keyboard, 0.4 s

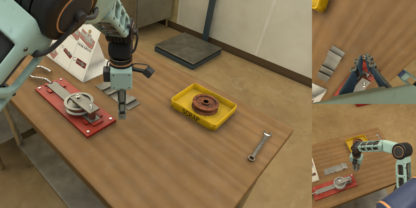R -76 552 627, 0 100 1, 11 1 -99, 12. Base. Camera 619, 4 63 77, 100 -6 0

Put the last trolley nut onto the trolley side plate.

> a45 r52 w8 q8 x12
